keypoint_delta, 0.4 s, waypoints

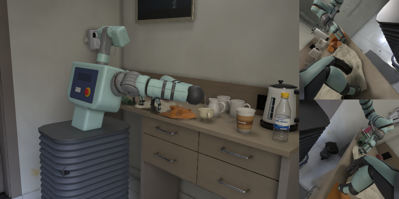R 47 398 1660, 6 100 4, -58 0 81, 37, tips 13 14 105, 18 64 105, 3 64 105. L -72 407 1842, 0 100 0, -78 0 62, 40, tips 13 -13 105, 18 -65 105, 3 -66 105. Base. Camera 1259, 0 20 98, 100 -2 0

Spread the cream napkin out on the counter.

R489495491499500506504500498t500500500i500500500m500500500 L499488501498500501505499495t500502500i500499500m500500500 B500500500
